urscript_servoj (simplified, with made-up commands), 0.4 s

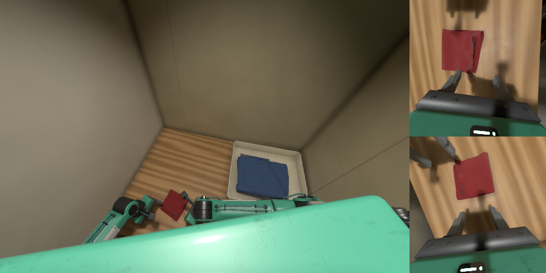R joints 19 23 -82 103 11 -65 30, 317 31 72, 23 29 -93, 79 -61 0, 60. L joints -12 32 -27 104 37 -64 -105, 354 209 53, 11 -33 -94, -74 60 -30, 76. Torso joints 921. Base. Head -9 52. Camera 127 -10 905, 61 -9 -79, -15 -99 0
right: servoj([0.3234, 0.4011, -1.4249, 1.8034, 0.1921, -1.1259, 0.5237])
right: rq_move(117)
left: servoj([-0.2071, 0.5539, -0.4638, 1.8203, 0.6383, -1.1161, -1.8320])
left: rq_move(78)
set_torso([0.921])
set_base([0.000, 0.000, 0.0000])
set_head([-0.1506, 0.9019])

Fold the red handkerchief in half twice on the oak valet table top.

left: servoj([-0.2179, 0.5556, -0.4511, 1.8231, 0.6462, -1.1079, -1.8157])
left: rq_move(97)
set_base([0.000, 0.000, 0.0002])
set_head([-0.1488, 0.9048])
